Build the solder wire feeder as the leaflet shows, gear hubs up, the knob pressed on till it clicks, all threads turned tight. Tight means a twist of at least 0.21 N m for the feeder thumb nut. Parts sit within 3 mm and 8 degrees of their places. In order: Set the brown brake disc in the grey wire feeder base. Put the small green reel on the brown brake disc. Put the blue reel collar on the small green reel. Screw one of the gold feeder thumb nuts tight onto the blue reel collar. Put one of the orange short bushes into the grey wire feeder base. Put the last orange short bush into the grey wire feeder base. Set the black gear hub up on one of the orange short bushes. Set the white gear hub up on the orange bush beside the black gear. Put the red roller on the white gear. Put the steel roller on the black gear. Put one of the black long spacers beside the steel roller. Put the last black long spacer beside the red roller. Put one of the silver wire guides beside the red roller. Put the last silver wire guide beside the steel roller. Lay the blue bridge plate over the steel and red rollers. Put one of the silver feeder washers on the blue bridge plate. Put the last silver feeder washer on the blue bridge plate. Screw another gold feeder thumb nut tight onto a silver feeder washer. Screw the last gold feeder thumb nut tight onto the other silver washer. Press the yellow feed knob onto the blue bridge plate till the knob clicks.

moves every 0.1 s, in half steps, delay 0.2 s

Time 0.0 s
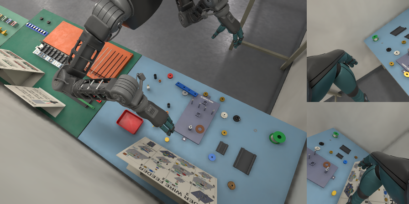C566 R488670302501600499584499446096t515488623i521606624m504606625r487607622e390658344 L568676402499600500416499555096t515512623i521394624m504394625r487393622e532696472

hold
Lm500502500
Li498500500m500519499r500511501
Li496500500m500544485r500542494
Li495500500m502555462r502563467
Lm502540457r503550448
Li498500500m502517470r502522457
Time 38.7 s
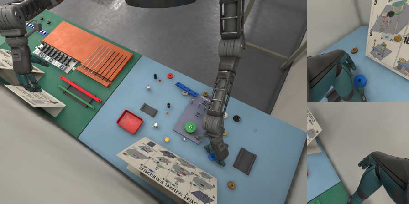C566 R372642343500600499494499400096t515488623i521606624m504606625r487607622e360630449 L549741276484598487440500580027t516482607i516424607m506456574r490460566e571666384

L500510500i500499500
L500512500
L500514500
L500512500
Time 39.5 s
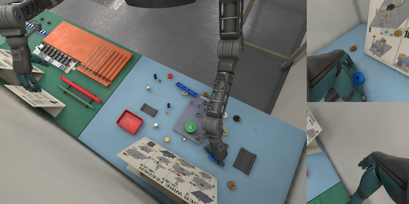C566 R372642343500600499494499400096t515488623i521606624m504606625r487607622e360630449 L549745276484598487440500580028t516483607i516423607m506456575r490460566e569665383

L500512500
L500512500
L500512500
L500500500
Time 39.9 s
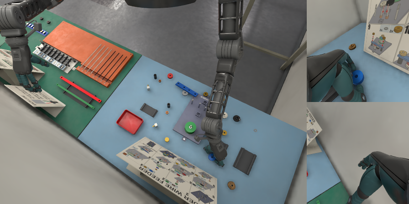C566 R372642343500600499494499400096t515488623i521606624m504606625r487607622e360630449 L549747276484598487440500580028t516483607i516423607m506456575r490460566e568665382

Lt500501500
Lt500501500
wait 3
Lt501499500i500502500
Lt501495500i500505501
hold
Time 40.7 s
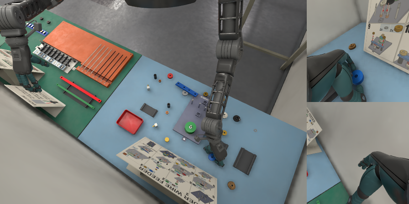C566 R372642343500600499494499400096t515488623i521606624m504606625r487607622e360630450 L549747275484598487440500580028t516483607i516424607m506456575r490460566e568665382

Lt501495500i501505500
Li501506500
hold
Lt499501499i500502499m500500499
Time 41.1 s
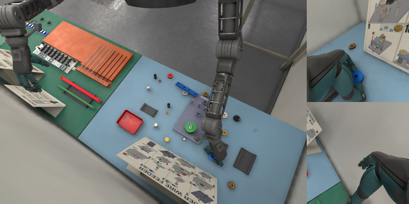C566 R372642343500600499494499400096t515488623i521606624m504606625r487607622e360630449 L549747276484598487440500580020t517478607i517430608m506456575r490460566e568665382

Lt499497498i500504497m500500497r500499498
Lt500493498i501507496r500500497
L500484500t500492498i501507497m500500497r500500497
L498464502t501491498i502510497m500500497r500500497
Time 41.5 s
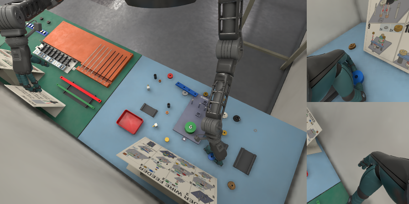C566 R372642343500600499494499400096t515488623i521606624m504606625r487607622e360630449 L549747276484598487440500580019t517477606i517431607m506456572r490459564e568665382

L491440514m500500497r500500497
L481424529m500500497r500500497
L468422548t500491497m500500497r500499497
L457432564
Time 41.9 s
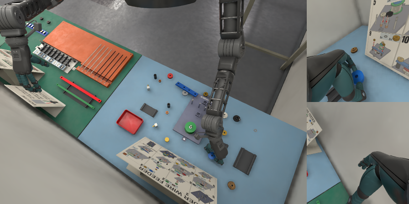C566 R372642343500600499494499400096t515488623i521606624m504606625r487607622e360630449 L547737278484598487440500580018t518477607i518432608m506456569r490460560e572667387

L446448575i501511496m500500497r500499498e515518555
L442462583e509518555
L440472585m500500497r500499498e501516554
L440480585e495516552
